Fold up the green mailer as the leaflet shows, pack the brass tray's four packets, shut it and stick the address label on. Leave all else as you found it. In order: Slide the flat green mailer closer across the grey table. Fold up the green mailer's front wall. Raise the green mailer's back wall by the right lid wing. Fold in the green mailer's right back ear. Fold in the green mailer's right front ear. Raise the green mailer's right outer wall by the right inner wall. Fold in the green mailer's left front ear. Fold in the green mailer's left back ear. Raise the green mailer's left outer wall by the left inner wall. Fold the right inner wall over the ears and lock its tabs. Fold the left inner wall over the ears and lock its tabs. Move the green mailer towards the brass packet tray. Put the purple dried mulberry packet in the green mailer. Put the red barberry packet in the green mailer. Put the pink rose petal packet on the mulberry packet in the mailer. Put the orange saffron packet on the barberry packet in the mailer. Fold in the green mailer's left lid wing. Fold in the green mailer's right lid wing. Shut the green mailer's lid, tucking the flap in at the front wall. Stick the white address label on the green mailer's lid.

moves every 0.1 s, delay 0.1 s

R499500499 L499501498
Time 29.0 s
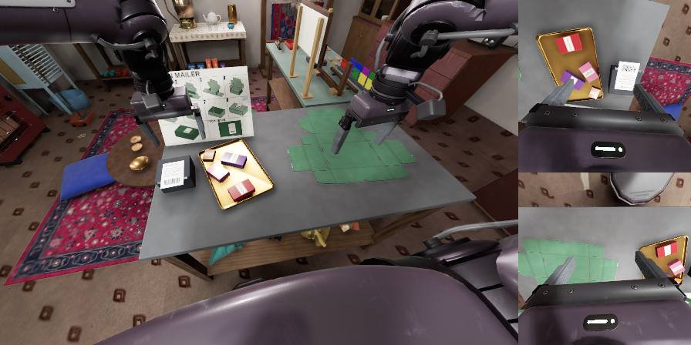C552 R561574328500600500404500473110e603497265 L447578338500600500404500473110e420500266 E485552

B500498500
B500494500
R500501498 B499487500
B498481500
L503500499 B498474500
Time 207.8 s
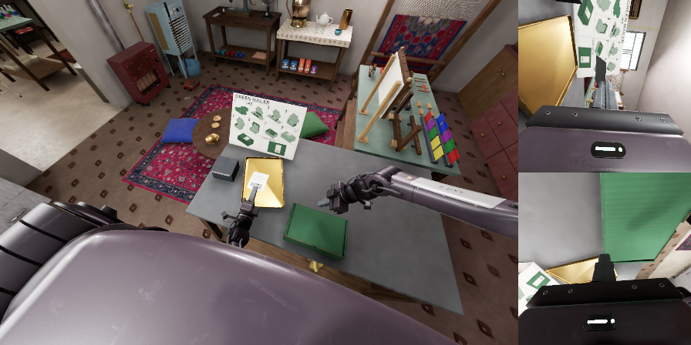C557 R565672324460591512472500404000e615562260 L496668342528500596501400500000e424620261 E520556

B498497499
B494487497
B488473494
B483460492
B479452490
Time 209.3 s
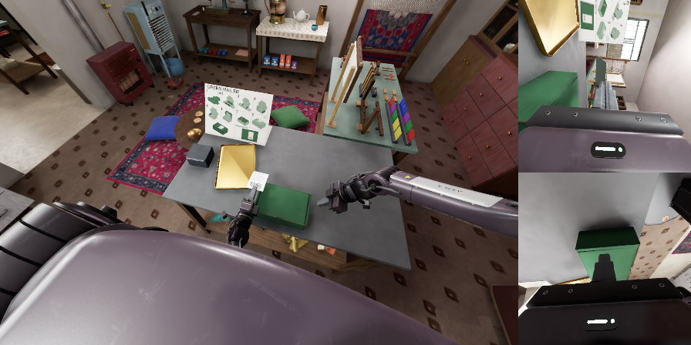C557 R564673324460591511472500404000e614562260 L496668342528500596500400500000e424620260 E520556

hold
hold
hold
hold
hold
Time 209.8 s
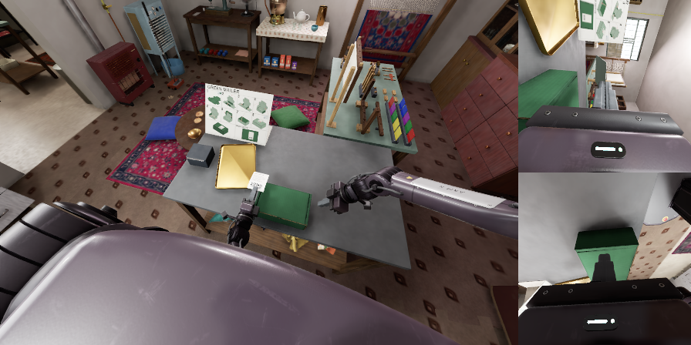C557 R565673324459591512472500404000e614562260 L496668342528500596501400500000e423620261 E520556

R488500506499500496500 L518504488e515506491
R478500512498500492500 L537507478e531511482
R474499516498500491500 L544509474e538511482
R474499516497501491500 L543509475500501500500e539508486
R473499516497501491500 L542508475
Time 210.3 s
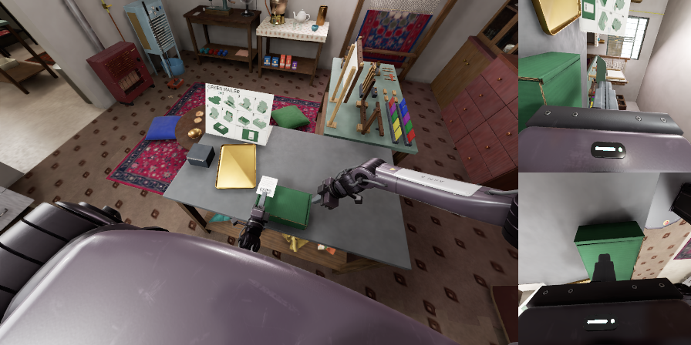C557 R556672329469595509472500404000e604562271 L511671334528500596500400500000e439624254 E520556

R473499516498500491500 L541508476
R474499515498500491500 L534511480e540500483
R474499515497500490500 L525515485498500500500e533498486
R474499515497500490500 L513519490495501501500e519498494
R475499515498501491500 L503519496493500502500e504499500
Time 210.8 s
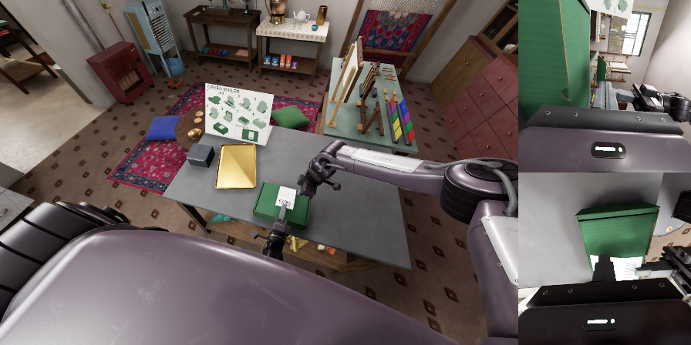C557 R542671338486599504472500404000e583562284 L530677323529502596501400502000e458624247 E520556

R480500511498501493500 L498517498488500503500e488501501
R487501506499500496500 L499512497486500504500e479502501
R494507502 L499507497490501503500
R499516499
R502523499500500500500
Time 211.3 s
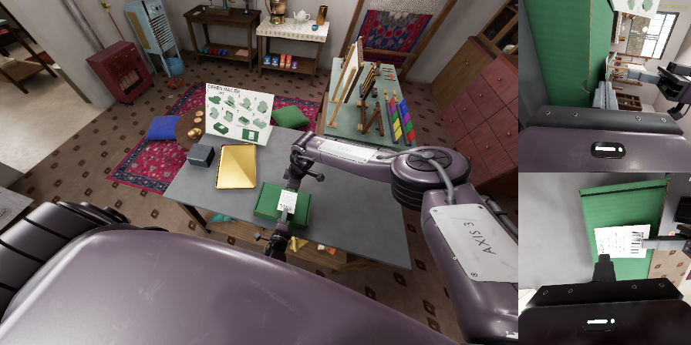C557 R535673343495600502471500404000e571566287 L530683322529521593506402520000e452625247 E520556

R501525499 L501501499
R499523499
R499519499
R500515499
R500511499
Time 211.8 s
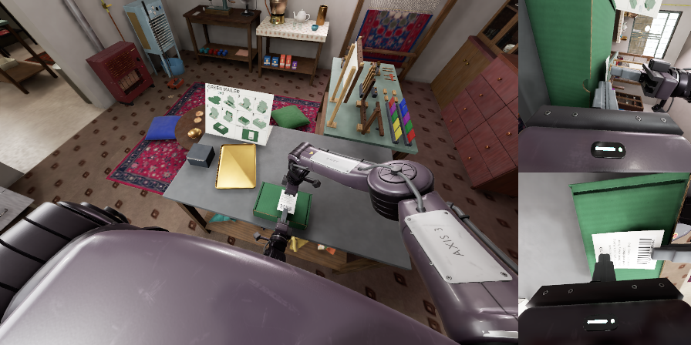C557 R535685343495600501471500404000e565574286 L530683322529521593506402520000e452625247 E520556

R501507498
hold
hold
L500501499500500500510
L500501499500500500508
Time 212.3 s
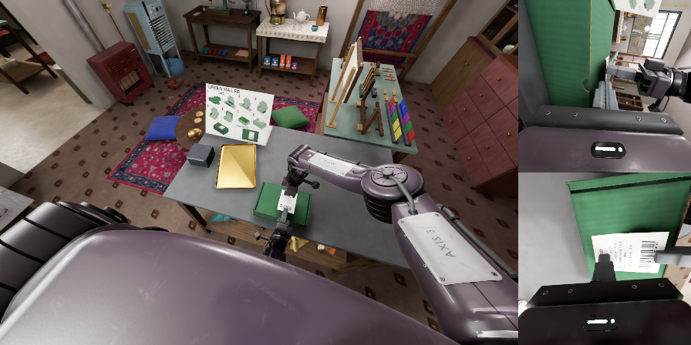C556 R535686343495600502471500404000e564574286 L530683323529521594506402520000e453625247 E520556

hold
hold
hold
hold
L499500494
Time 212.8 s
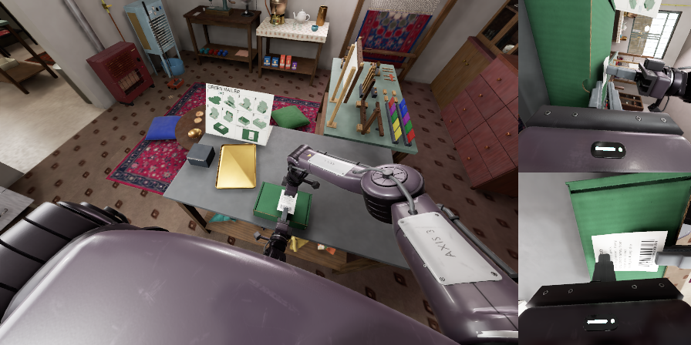C556 R535686343495600502471500404000e564574286 L530683323529521594506402520006e453625247 E520556

L496500486
L493500478
L493499476
L493501479
L495506482
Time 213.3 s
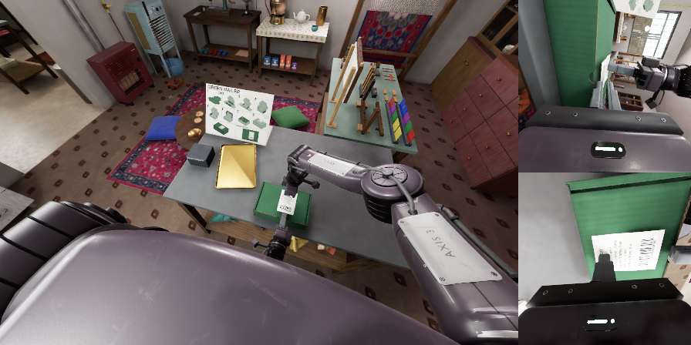C556 R535686343495600502471500404000e564574287 L527683314529521593506402520006e449624242 E520556

L497514489
L500524497
R500505496 L502525503
R499506493 L502520506
R497506487 L502512506
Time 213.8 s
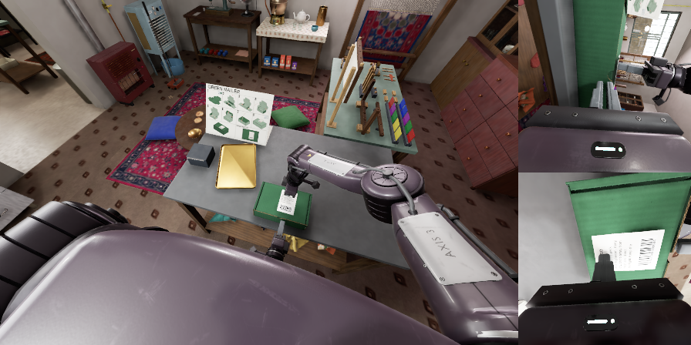C556 R535686343495600502471501404000e565574286 L527692311529521593506402520006e458624241 E520556

R495506482
R494506479
R493506477 L500502501
R493506478
R493506479
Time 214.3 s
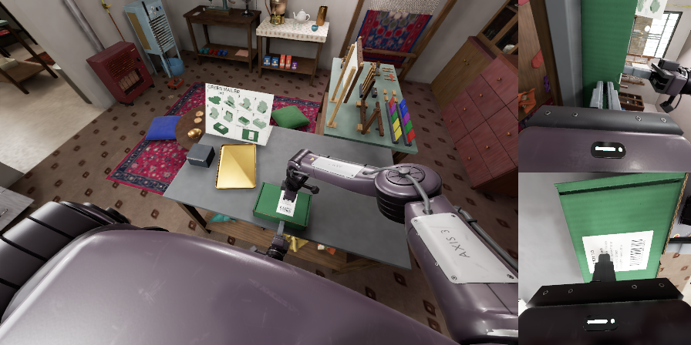C556 R533686337496600504471502404000e571573286 L527694311529520594506402520006e459623242 E520556

R493506478
R493506478
R493506478
R494506479
R493506479
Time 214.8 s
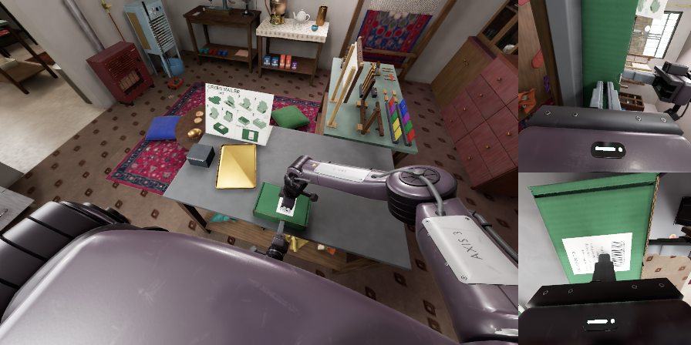C556 R531686329496600504471502404000e576573284 L527694311529521593506402520006e459623242 E520556

R493506480
R495506483
R496506488
hold
hold
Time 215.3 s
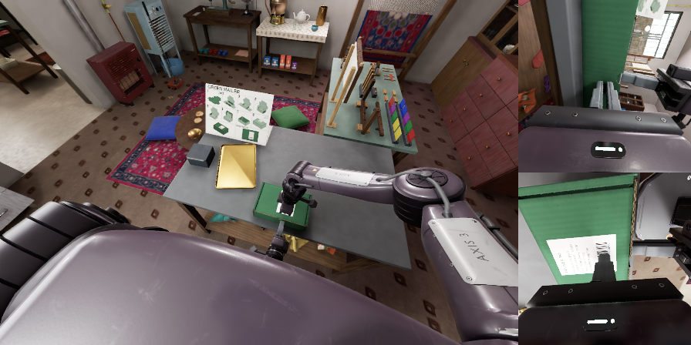C556 R529687324496600503471502404000e578573284 L527694311529521593506402520006e459623242 E520556

hold
hold
R501488494498500501540 L485500495500499500540
R505470493499500502540e519478500 L469499490499499501540
R517463498501500504540 L460497493498500501540
R527468496502500507540 L460492502497500501540
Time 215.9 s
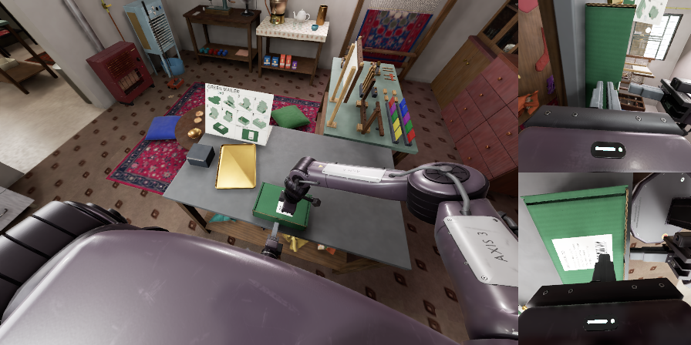C557 R531678322494600502471501404003e581569283 L518693309528522593506402521006e452624239 E520556

R535472496502500509540 L460489510495500502540
R539473497503500510535 L461488514494500502534
R540474497503500510500 L460488516495500502500e448487515
R539474496503500509500 L459487516495500501500e451484517
R539473497503500509500 L458487516494500501500e454479515
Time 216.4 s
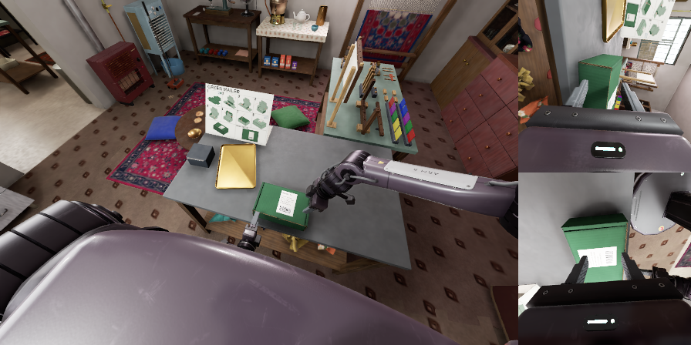C557 R553661321476597508471501404060e611556266 L493686317527533590510406532060e417617245 E520556

R536475497502500509500 L458487517494500502500e458476514
R522485497501500506500 L458487517495500502500e460474515
L462488515496500501500e465474516
L477493509497500501500
L492498504
